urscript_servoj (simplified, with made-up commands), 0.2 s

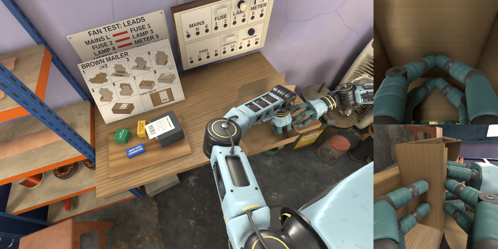R joints 54 76 -90 100 -15 49 63, 410 -195 839, 13 93 -33, 5 33 94, 21, tips 18 -17 128, 19 20 130, -19 20 130, -19 -17 128. L joints 82 -7 -103 70 -89 64 69, 418 -156 802, -3 -22 -97, 99 -14 0, 0, tips 19 6 131, 19 -5 131, -19 -6 131, -19 5 130. Torso joints 652. Base. Camera 110 311 1559, 56 -13 -82, -40 -91 -12
right: servoj([0.9365, 1.3294, -1.5682, 1.7411, -0.2560, 0.8599, 1.1004])
right: rq_move(208)
right: set_thumb([0.018, -0.017, 0.128])
right: set_index([0.019, 0.020, 0.130])
right: set_middle([-0.019, 0.020, 0.130])
right: set_ring([-0.019, -0.017, 0.128])
left: servoj([1.4240, -0.1180, -1.7994, 1.2203, -1.5539, 1.1116, 1.1986])
left: rq_move(255)
left: set_thumb([0.019, 0.006, 0.131])
left: set_index([0.019, -0.005, 0.131])
left: set_middle([-0.019, -0.006, 0.131])
left: set_ring([-0.019, 0.005, 0.130])
set_torso([0.652])
set_base([0.000, 0.000, 0.0000])

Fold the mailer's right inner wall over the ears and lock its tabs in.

right: servoj([0.9518, 1.3192, -1.5823, 1.7546, -0.3117, 0.8170, 1.1481])
right: rq_move(214)
right: set_thumb([0.018, -0.016, 0.128])
right: set_index([0.019, 0.018, 0.130])
right: set_middle([-0.019, 0.019, 0.130])
right: set_ring([-0.019, -0.013, 0.128])
left: servoj([1.4102, -0.1237, -1.8051, 1.2076, -1.5569, 1.0981, 1.1914])
left: set_thumb([0.019, -0.001, 0.127])
left: set_index([0.019, 0.007, 0.124])
left: set_middle([-0.019, 0.007, 0.125])
left: set_ring([-0.019, -0.006, 0.124])
set_base([0.000, 0.000, -0.0002])
